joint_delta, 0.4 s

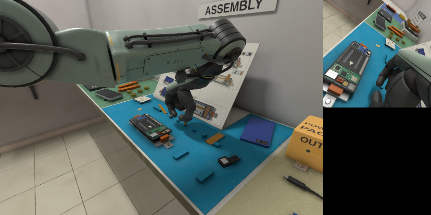R joints -4 23 70 37 -96 -93, 573 154 43, -1 0 -100, -18 98 0, 4, tips 22 40 129, 24 73 130, 8 53 88, -13 49 79. Torso joints 782. Camera 374 -263 301, 29 86 -43, 94 -34 -4

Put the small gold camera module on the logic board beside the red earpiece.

R489559389499551470501t500500500i500500500m500500501r500500500
